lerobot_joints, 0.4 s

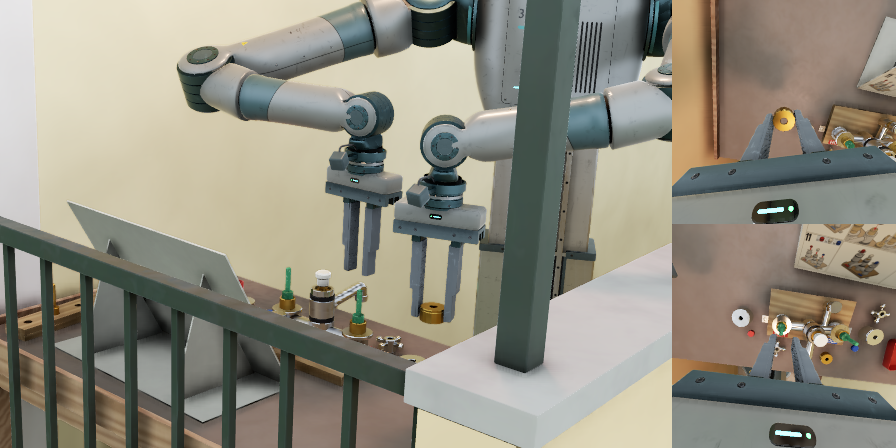R joints 50 64 -75 139 -117 89 -78, 371 -302 178, 0 0 -100, -48 -87 0, 28. L joints 79 -5 -101 79 -99 78 -105, 547 -158 176, 0 0 -100, -18 -98 0, 39. Torso joints 897. Base. Camera 1998 -38 701, -95 -18 -26, -20 98 4
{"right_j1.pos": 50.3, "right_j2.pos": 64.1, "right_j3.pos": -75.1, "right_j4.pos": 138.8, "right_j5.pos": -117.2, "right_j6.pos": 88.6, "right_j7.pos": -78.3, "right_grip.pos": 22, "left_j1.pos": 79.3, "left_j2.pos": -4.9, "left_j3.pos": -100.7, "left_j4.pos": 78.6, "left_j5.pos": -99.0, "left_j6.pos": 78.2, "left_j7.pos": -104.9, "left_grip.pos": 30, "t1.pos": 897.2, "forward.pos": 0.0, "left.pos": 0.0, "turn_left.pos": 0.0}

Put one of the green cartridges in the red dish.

{"right_j1.pos": 50.4, "right_j2.pos": 64.0, "right_j3.pos": -75.1, "right_j4.pos": 138.6, "right_j5.pos": -117.2, "right_j6.pos": 88.6, "right_j7.pos": -78.4, "right_grip.pos": 22, "left_j1.pos": 79.3, "left_j2.pos": -4.9, "left_j3.pos": -100.7, "left_j4.pos": 78.4, "left_j5.pos": -98.9, "left_j6.pos": 78.2, "left_j7.pos": -105.0, "left_grip.pos": 20, "t1.pos": 897.2, "forward.pos": 0.6, "left.pos": -0.1, "turn_left.pos": 0.0}
